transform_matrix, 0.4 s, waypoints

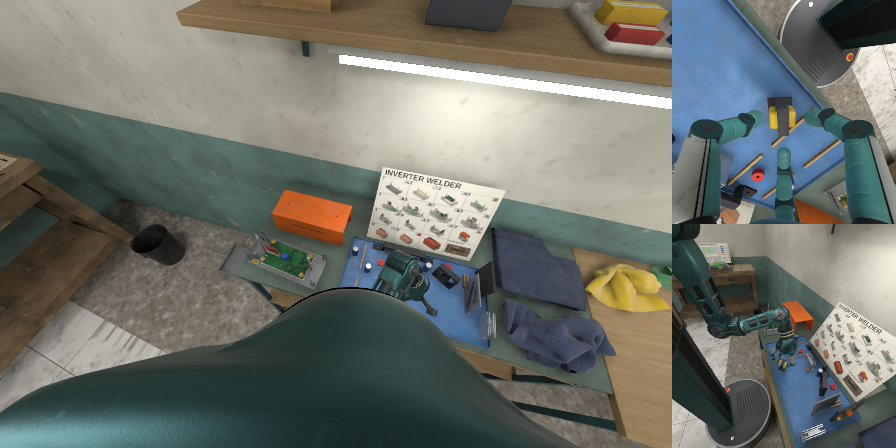R 332 -151 74, -9 11 -99, -18 98 12, 55, tips 0 -36 153, 31 18 153, -31 18 153. Base. Camera 98 13 843, 53 10 -84, 19 -98 0
matrix: -0.980 -0.175 -0.090 0.332 -0.185 0.977 0.109 -0.151 0.068 0.124 -0.990 0.074; gripper: 0.055; thumb: 0.000 -0.036 0.153; index: 0.031 0.018 0.153; middle: -0.031 0.018 0.153
base: 0.000 0.000 0.000

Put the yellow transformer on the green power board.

matrix: -0.980 -0.180 -0.090 0.330 -0.189 0.976 0.105 -0.150 0.069 0.120 -0.990 0.041
